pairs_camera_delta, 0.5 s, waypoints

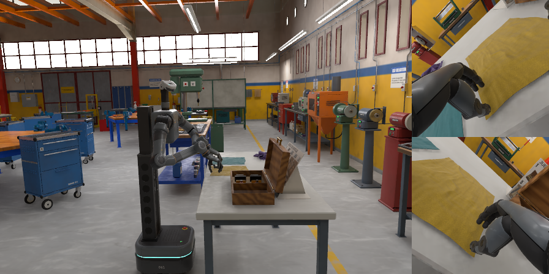R 70 254 2292, 5 99 15, 100 -5 -2, 42, tips 17 17 123, 26 76 124, 6 76 124, -13 40 67. L 79 221 2537, 4 99 15, -99 3 10, 42, tips 17 -18 124, 26 -76 125, 6 -76 125, -13 -40 66. Base. Camera 1429, -3 -99 -15

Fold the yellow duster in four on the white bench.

R: position x=+0 y=+19 z=+4 rotation rx=+0.1 ry=+0.5 rz=+0.1 grip=+1 thumb thumb_x=+0 thumb_y=+1 thumb_z=+0 index index_x=+0 index_y=+0 index_z=+0 middle middle_x=+0 middle_y=+0 middle_z=+0 ring ring_x=+0 ring_y=+0 ring_z=+0 | L: position x=+0 y=+17 z=+0 rotation rx=+0.0 ry=+0.0 rz=-0.1 grip=-1 thumb thumb_x=+0 thumb_y=+0 thumb_z=+0 index index_x=+0 index_y=+0 index_z=+0 middle middle_x=+0 middle_y=+0 middle_z=+0 ring ring_x=+0 ring_y=+0 ring_z=+0 | base forward=+0 left=+0 turn_left=+0.0
